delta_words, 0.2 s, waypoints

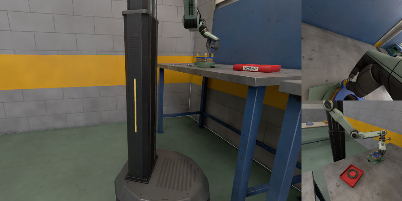R 502 -30 1423, 1 100 0, 91 -1 -41, 1, tips 18 43 148, 21 71 150, 8 54 76, -13 51 67. Base. Camera 942, 0 26 97, 100 -1 0

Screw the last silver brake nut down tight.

R left 1 near 1 cw 12 tipleft 1 close 1t510536483i507464482m500499501r500499500 B500500500
